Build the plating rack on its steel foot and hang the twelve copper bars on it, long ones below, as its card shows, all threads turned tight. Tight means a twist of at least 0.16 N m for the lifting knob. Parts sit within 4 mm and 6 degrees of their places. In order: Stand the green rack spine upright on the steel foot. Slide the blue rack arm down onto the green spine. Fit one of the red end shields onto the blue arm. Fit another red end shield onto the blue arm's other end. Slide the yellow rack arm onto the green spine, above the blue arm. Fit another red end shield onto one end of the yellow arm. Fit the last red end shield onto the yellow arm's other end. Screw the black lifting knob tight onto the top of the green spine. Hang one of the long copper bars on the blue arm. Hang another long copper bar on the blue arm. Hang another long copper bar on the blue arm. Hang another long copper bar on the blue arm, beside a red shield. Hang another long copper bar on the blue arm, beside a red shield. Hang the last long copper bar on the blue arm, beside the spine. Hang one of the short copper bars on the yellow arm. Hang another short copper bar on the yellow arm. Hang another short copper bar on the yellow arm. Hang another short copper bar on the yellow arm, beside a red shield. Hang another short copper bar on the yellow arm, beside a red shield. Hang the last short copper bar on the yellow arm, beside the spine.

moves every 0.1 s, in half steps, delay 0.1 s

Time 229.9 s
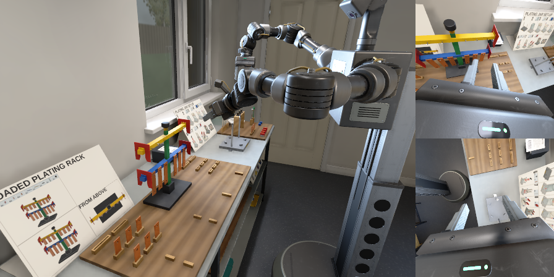C521 R552549616488592463405500530076e625483643 L503571484440557556568500573030e563528385

B500500560
B500500549
B500500534
R502500504 L500500504 B500500516
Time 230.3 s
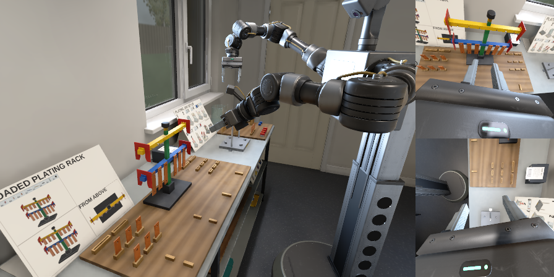C521 R534549592495592462401500513076e600483632 L509571454431557544554500584030e586528368

L498500506 B506500508
R502500506 B520500513
B535501524
L488508496 B547501533
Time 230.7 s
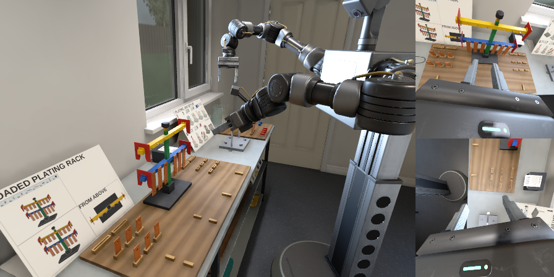C521 R528548587496592462400499509076e592483629 L510570448429557541550500587030e588528364

B553502536
B555502537
B548501534
B536501524
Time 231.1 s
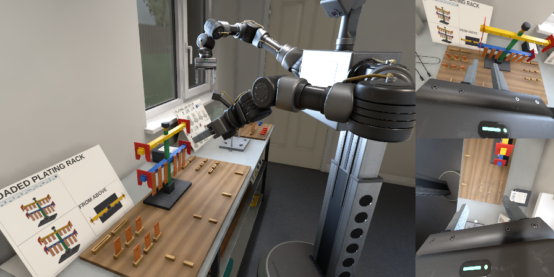C521 R496549570501592462400500498076e557483620 L492572430425558533540500591030e582528356

R514494506 B522500516
L510492506
R510496504
hold
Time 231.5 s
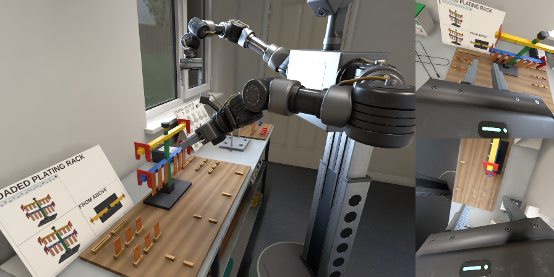C521 R482549561503592462400500493076e541483614 L486572421424558530536500593030e579528352

hold
hold
L496502498
hold
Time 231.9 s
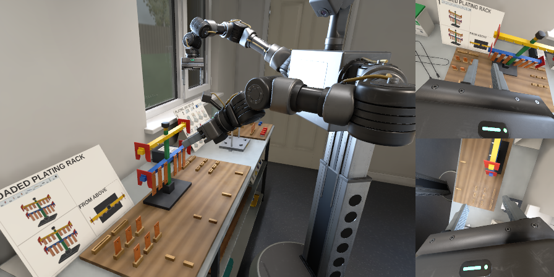C521 R484549562502592462400499493076e541483614 L487571422424557530536500593030e579528352

L504496502500502500500
L504498502
hold
hold
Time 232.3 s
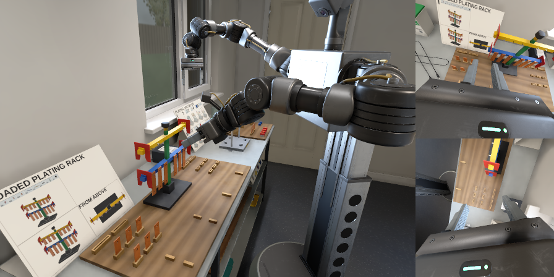C521 R484549562502592462400499493076e541483614 L487571422424557530537500593030e579528352

R498502500
R500508500e500508500 L500508500e500508500
R502518500e500520500 L502518500e500518500
R502530500e500532500 L502530500e500532500
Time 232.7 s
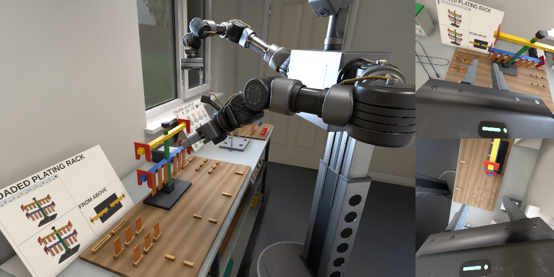C521 R483549562502592462400499493076e541483614 L487572422424557530537500593030e579528352

R500540500e500540500 L500538500e500540500
R498550500e500546502 L498548500e500548500
R500556500e498552502 L498556500e500552500
R500554500e498552502 L500554500e500552500
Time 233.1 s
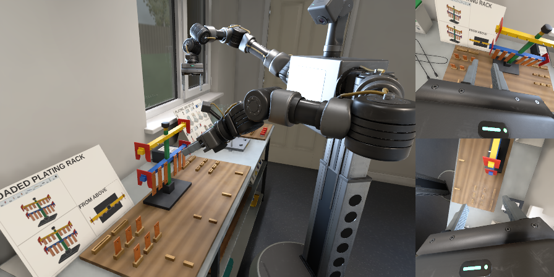C521 R483557562502592462400499493076e541491614 L487579422424558530537500593030e579536352

R502550500e500548500 L502550500e500548500
R502548500e500548500 L502548500e500548500
R502548500e500548500 L500548500e500548500
R500548500e498550500 L500548500e500550500
